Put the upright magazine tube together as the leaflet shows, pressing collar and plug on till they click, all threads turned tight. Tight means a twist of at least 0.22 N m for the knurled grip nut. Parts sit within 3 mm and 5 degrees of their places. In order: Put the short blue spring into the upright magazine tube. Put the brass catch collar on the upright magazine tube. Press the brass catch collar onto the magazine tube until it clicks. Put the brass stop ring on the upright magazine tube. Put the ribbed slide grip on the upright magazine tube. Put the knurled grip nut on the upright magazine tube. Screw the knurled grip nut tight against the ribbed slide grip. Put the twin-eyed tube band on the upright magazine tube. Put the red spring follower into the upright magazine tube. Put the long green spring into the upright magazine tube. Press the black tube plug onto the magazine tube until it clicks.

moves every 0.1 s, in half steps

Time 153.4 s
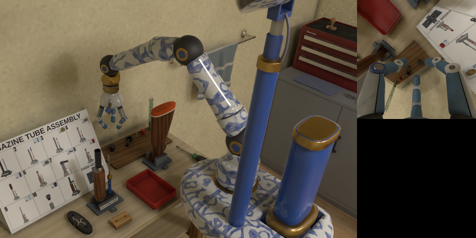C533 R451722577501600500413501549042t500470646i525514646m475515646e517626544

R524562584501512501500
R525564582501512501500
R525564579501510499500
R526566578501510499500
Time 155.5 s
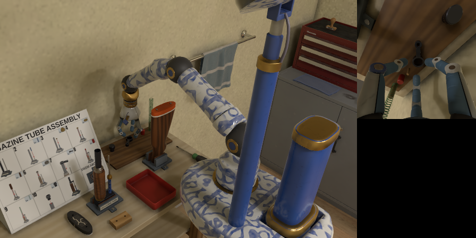C533 R464762619500600500421500561042t500470646i525514646m475515646e513656570

R493510499
R496510499501498501500
R497510500
R500510500
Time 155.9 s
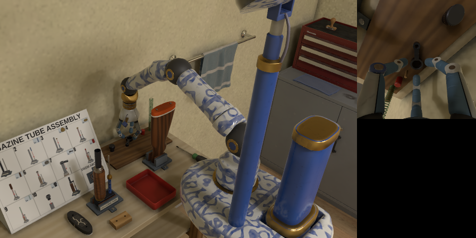C533 R463764619500600501420499560042t500470646i525514646m475515646e512658570

R500510500
R500512500
R500512500
R500512500
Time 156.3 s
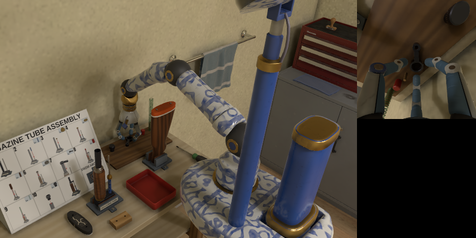C533 R463767619500600501420499560042t500470646i525514646m475515646e511659571

R500508500
R500506500
R500504500
R500504500
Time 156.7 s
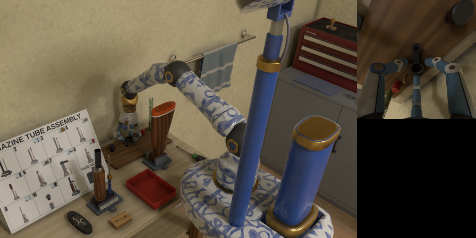C533 R463768619500600501420499560042t500470646i525514646m475515646e511660571

R500504500
R500504500
R500504500
R500500500
Ri501501500
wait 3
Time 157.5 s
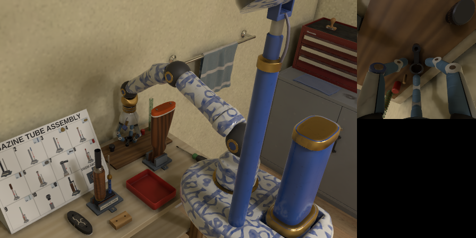C533 R463768619500600501420499560043t500470646i526515646m475515646e511661571

hold
Rt500500501
Rt500502500i498499500m502499500
Rt500507500i494496500m506496500
Rt500509500i493496500m506496500
Rt500505498i495497498m505497498
Rt500509497i490494496m510494496
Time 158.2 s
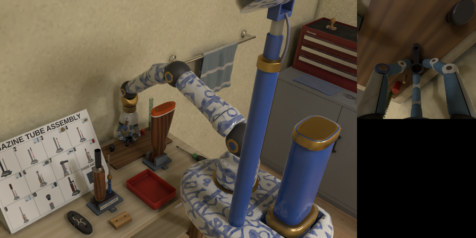C533 R463768619500600501420499560030t500477647i521512646m480512646e511661571

Rt500511496i487492494m514492494
Ri488493495m512493495
Rm512493495
hold
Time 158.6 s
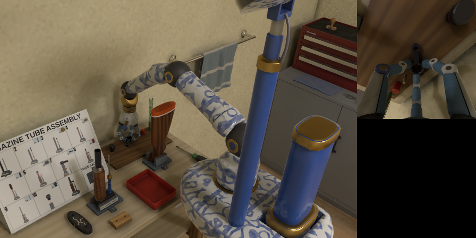C533 R463768619500600501420499560026t500479646i519511645m482511646e511661571

hold
R501476499500496500500
R501452499500490500500
R503428497500478500500
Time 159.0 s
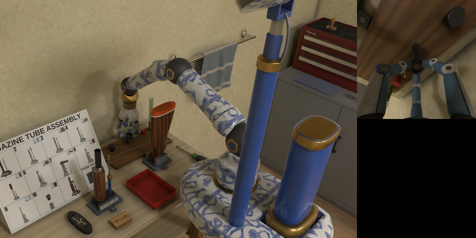C533 R463762619500600501417499556026t500479646i519511645m482511646e512657570

R507418496499470499500
R510410493499464499500
R510408487499462499500
R511408486500462500500
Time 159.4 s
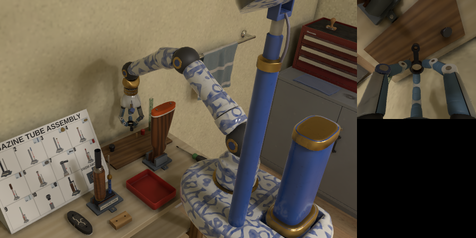C533 R464745617500600500406500535026t500479646i519511645m482511646e517646568

R511408483500462500500
R513408479499460499500
R513408476499460499500
R513410473499462499500
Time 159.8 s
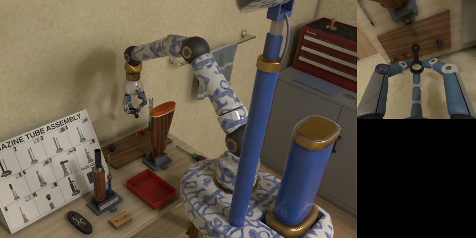C533 R467724612499600501400499504026t500479646i519511645m482511646e524634563

R514412469499462499500
R510414465499462499500
R510416462499462499500
R509418458499462499500
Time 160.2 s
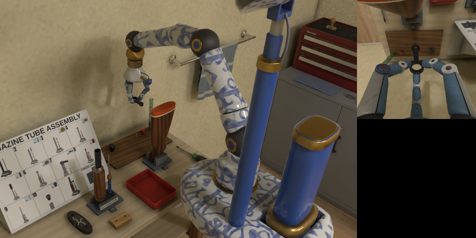C533 R470706605500600500403500476026t500479646i519511645m482511646e531624556

R506418452499462499500
R505422445500462500500
R503428441500462500500
R499434434499462499500
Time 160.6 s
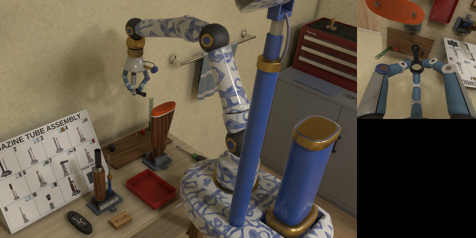C533 R471690593500600501413500450026t500479646i519511645m482511646e537616548

R495440429499462499500
R492448424499462499500
R489456418499462499500
R482468414499460499500
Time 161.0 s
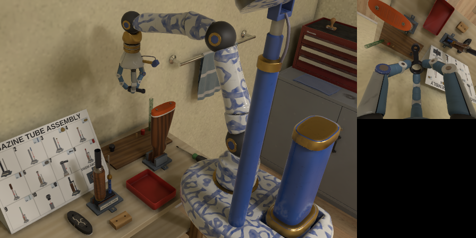C533 R469680576500600501431501428026t500479646i519511645m482511646e540611539

R478476412497460500500
R476488411497462500500t500509496i488495495m511492495
R475496409500462500500
R471506411500462500500
